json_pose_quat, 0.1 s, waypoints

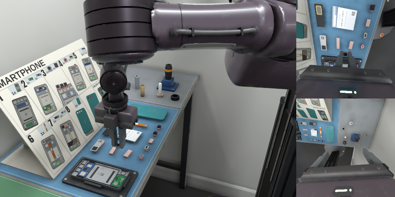R 365 -276 380, 0 0 -100, 0 -100 0, 110. L 426 133 58, 0 0 -100, -98 18 0, 14. Base. Camera 234 730 548, 15 -86 -48, -99 -17 -1
{"right": {"position": [0.365, -0.276, 0.380], "rotation": [0.000, -1.000, 0.000, 0.001], "gripper": 0.110}, "left": {"position": [0.426, 0.133, 0.058], "rotation": [0.001, 0.640, -0.769, 0.000], "gripper": 0.014}, "base": [0.000, 0.000, 0.000]}

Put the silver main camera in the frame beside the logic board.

{"right": {"position": [0.365, -0.277, 0.378]}, "left": {"position": [0.474, 0.185, 0.057], "rotation": [-0.001, 0.646, -0.764, 0.000], "gripper": 0.012}, "base": [0.000, -0.001, 0.000]}
